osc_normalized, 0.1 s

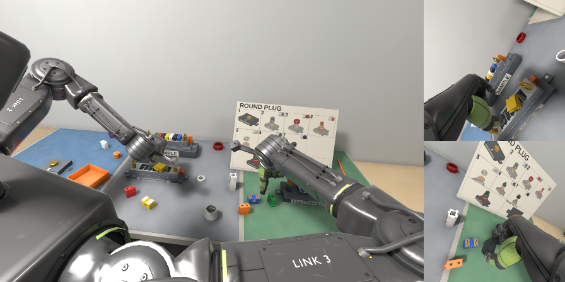R 506 -312 996, 0 -1 -100, 100 -10 0, 19, tips 16 23 124, 15 69 125, 6 45 63, -10 43 56, -22 42 51. L 490 103 989, 21 40 -89, -97 -5 -25, 32, tips 15 -14 124, 15 -79 125, 6 -44 74, -10 -40 66, -22 -39 59. Base. Camera -27 -326 1463, 79 31 -52, 37 -93 2

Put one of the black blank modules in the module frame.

[0.000, -0.002, -0.001, 0.000, 0.000, 0.000, 0.92, 0.000, 0.000, 0.000, 0.000, 0.000, 0.000, 0.000, 0.000, 0.000, 0.000, 0.000, 0.000, 0.000, 0.000, 0.000, 0.018, -0.019, -0.045, 0.144, 0.075, -0.040, 0.32, 0.000, 0.000, 0.000, 0.000, 0.000, 0.000, 0.000, 0.000, 0.000, 0.000, 0.000, 0.000, 0.000, 0.000, 0.000, 0.000, 0.000, 0.000]
